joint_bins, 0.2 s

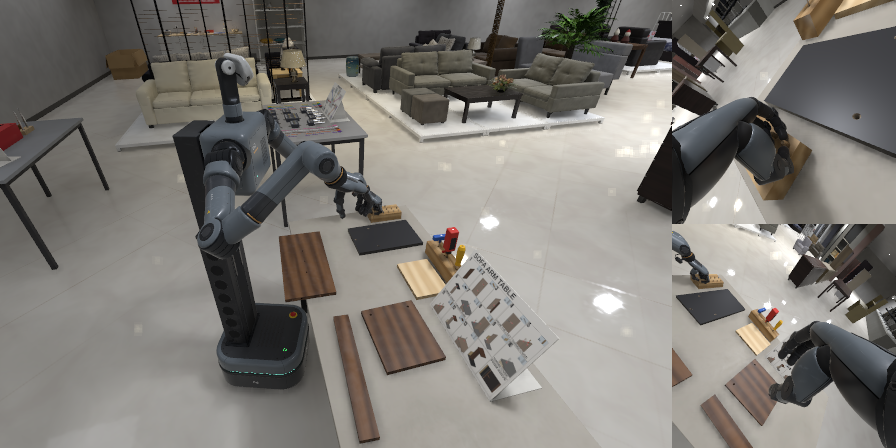R joints 12 67 19 123 87 -90 -1, 494 -339 1255, 0 1 -100, 82 58 1, 41, tips 17 18 123, 26 76 124, 6 75 124, -15 76 121. L joints 19 34 -18 53 56 -33 -23, 591 431 765, -1 0 -100, -99 17 1, 0, tips 17 -34 108, 25 -58 109, 6 -44 75, -13 -40 67. Torso joints 798. Base. Camera 527 -1222 1799, -8 83 -56, 100 8 -1

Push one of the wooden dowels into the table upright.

128 128 128 128 128 128 128 110 128 128 128 128 128 128 128 128 128 128 128 128 128 128 128 128 128 128 128 1 128 128 128 128 131 128 128 128 128 128 128 128 128 128 128 128
